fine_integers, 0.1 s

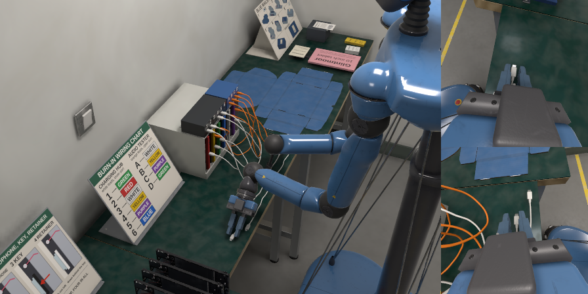R 448 -203 36, 10 -76 -64, -99 -13 0, 20. L 445 299 20, 1 77 -64, 100 -2 0, 18. Base. Camera -48 1467 1395, 33 -71 -62, -91 -41 -1
44804,-20267,3620,18305,-16054,8544,2045,44461,29882,1979,-17211,-16874,-8013,1847,0,0,0

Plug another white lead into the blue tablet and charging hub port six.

44725,-20309,2393,18339,-16038,8535,2045,44384,29844,1753,-17222,-16895,-7999,47,9,-3,1
